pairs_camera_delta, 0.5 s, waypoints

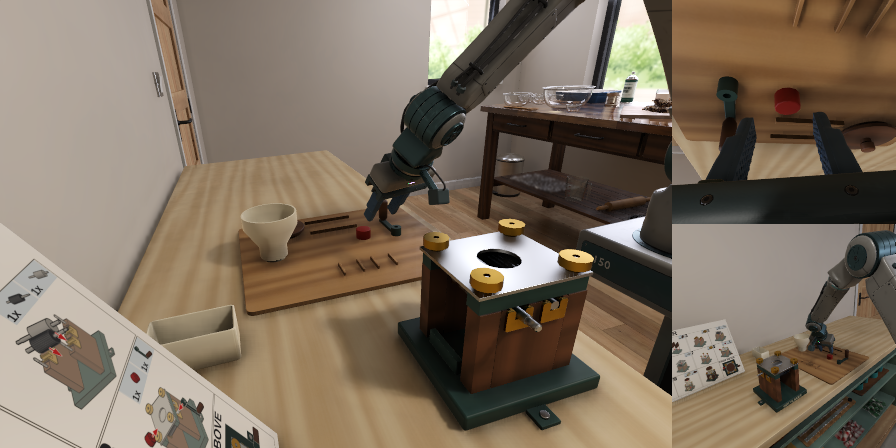R 89 -27 709, -25 58 78, -85 25 -46, 47. Base. Camera 342, -6 -92 -39

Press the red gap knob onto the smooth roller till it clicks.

position x=-6 y=+2 z=+13 rotation rx=+1.7 ry=-0.8 rz=+0.8 | base forward=+0 left=+0 turn_left=+0.0
